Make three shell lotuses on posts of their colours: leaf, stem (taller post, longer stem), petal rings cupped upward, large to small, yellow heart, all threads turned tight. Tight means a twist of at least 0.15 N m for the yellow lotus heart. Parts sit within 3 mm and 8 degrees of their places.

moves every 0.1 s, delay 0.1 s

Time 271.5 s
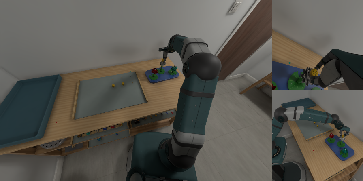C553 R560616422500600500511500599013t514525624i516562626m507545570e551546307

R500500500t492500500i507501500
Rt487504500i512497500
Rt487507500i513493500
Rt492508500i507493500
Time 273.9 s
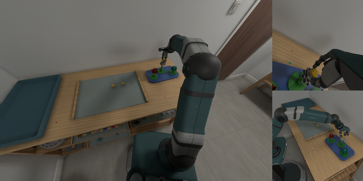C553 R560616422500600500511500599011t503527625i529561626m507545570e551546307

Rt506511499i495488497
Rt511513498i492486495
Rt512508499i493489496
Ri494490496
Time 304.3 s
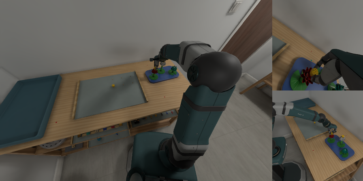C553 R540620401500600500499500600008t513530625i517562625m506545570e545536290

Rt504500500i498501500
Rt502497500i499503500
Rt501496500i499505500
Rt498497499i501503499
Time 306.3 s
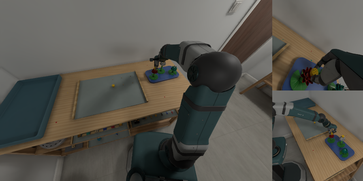C553 R540620401500600500499500600008t513530625i517563625m506545570e545536290

R500500500t503499500i499502500
Rt502496500i499505500
Rt500496500
Rt495498500i504502500
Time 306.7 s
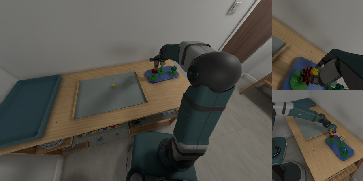C553 R540620401500600500499500600013t516527625i515566625m507545570e545536290

Rt488501500i510499500
Rt485506500i514495500
Rt489508499i511493499
Rt497509499i504491499
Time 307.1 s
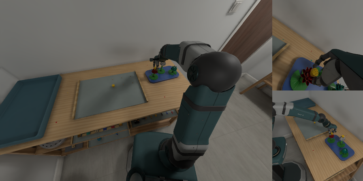C553 R540620401500600500500500600010t503529625i527564625m506545570e545536290

Rt506512499i496488498
Rt510513498i493486496
Rt512508499i494489496
Ri494490496
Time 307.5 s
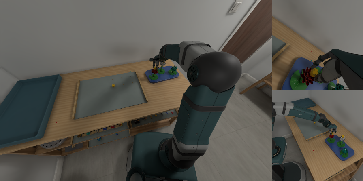C553 R540620401500600500500500600000t503536624i528558625m506545570e545536290

Rt512508499i494490496
Rt512509497i494490495
Rt512511497i494489495
Rt512512496i494488495
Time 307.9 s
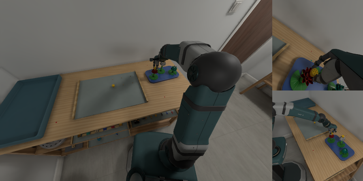C553 R540620401500600500499500600005t507533625i525560625m506545570e545536290

Rt511513496i494488495
Rt511514495
hold
Rt504500499i498501500
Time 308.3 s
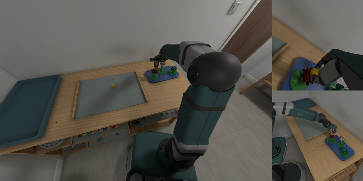C553 R540621401500600500499500600009t515530625i516563625m507545570e544536290

Rt502497500i498504500
Rt502496500i499505500
Rt497497500i502503500
Rt490500500i508500500
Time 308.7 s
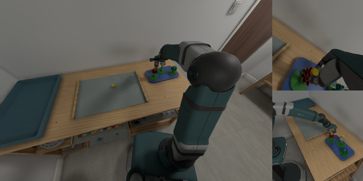C553 R540620401500600500499500600014t517527625i515567625m507545570e545536290

Rt485504500i513496500
Rt486507500i513493500
Rt494508499i507492499
Rt503511499i499490498
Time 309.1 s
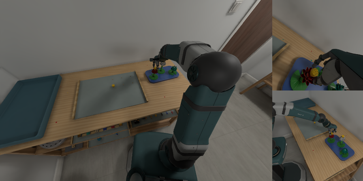C553 R540620401500600500500500600006t500532625i530561625m506545570e545536290

Rt509514498i493487496
Rt510513498i492487496
Rt511508499i494490496
Rt512508499i495490496
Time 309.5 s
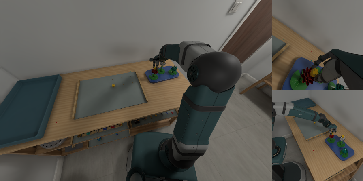C553 R540620401500600500499500600001t503536624i527559625m506545570e545536290

Rt512509498i495490496
Rt512510497i494489495
Rt512511496i494488495
Rt512512496i495488495
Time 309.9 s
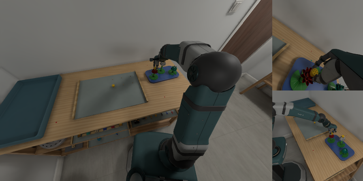C553 R540620401500600500499500600006t509532625i522561625m506545570e545536290

Rt511514495i496487495
hold
Rt508516495
Rt502498500i498503500
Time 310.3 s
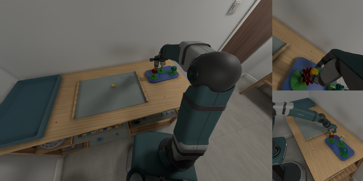C553 R540621401500600500499500600009t515530625i516562625m507545570e545536290

Rt502496500i499505500
R500500500t500496500
Rt494498500i506502500
Rt487502500i511498500
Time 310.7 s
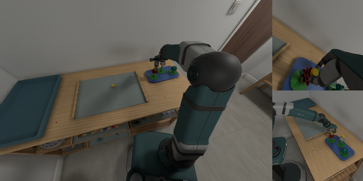C553 R540621401500600500499500600015t515526625i517567625m507545570e545536290

Rt485506500i514494500
Rt489508499i509493499
Rt499510499i502491499
Rt507513498i495488497
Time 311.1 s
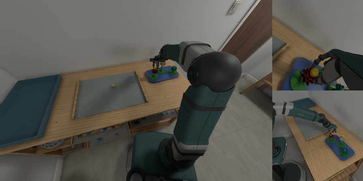C553 R540621401500600500500500600004t501534624i530560625m506545570e545536290

Rt511514498i493486496
Rt511508499i494489496
Rt511507499i494490496
Rt512508499
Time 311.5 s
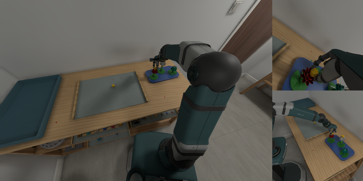C553 R540620401500600500500500600002t504535625i527559625m506545570e545536290

Rt512509497i494489495
Rt512510496i494489495
Rt512512496i494488495
Rt511513496i495487495
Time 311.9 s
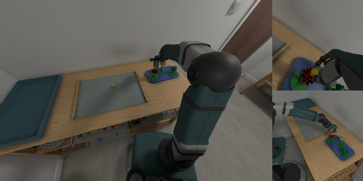C553 R540621401500600500499500600007t509532625i522562625m506545570e545536290

Rt510515495
hold
Rt503499499i499501500
Rt502496500i499504500
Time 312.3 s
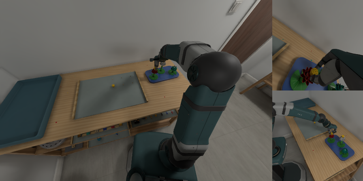C553 R540621401500600500499500600009t515530625i516563625m507545570e544536290

Rt501496500i499505500
R500500500t497498500i503503500
Rt489501500i509500500
Rt485505500i513495500
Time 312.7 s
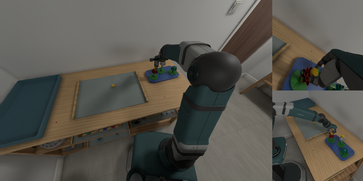C553 R540621401500600500500500600015t512526625i519567625m507545570e545536290

Rt487507500i512493500
Rt495509499i505492499
Rt505511499i498489498
Rt510514498i493486496
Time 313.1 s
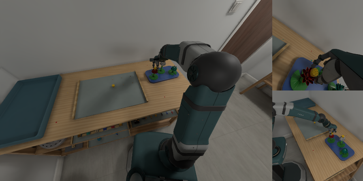C553 R540621401500600500500500600001t502536624i529558625m506545570e545536290

Rt512508500i493489497
Rt511508499i494490496
Rt512508499
Rt511509497i494489495
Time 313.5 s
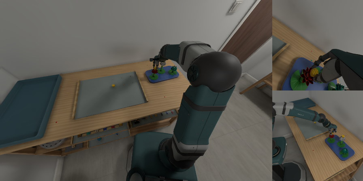C553 R540620401500600500500500600003t505534625i527559626m506545570e545536290

Rt512510497
Rt512511496i494488495
Rt512513496i495488495
Rt511514495i496487495
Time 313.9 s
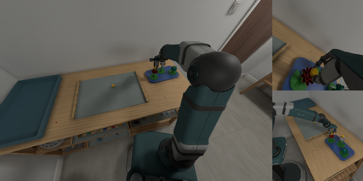C553 R540621401500600500499500600007t510531625i521562626m506545570e545536290

hold
Rt504500500i498500500
Rt502498500i498503500
Rt502496500i499505500
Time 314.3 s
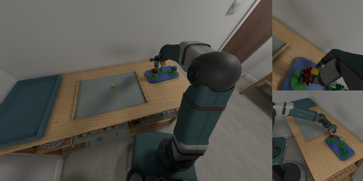C553 R540621401500600500499500600010t515529625i516564626m507545570e545536290

Rt499497499i501503499
Rt492499499i507501499
Rt486503500i512497500
Rt485507500i513494500
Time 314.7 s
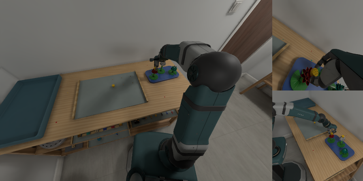C553 R540621401500600500500500600015t511526624i520567625m507545570e545536290

Rt491508500i508493500
Rt501510500i500491499
Rt509513499i494487497
Rt511513498i493486496
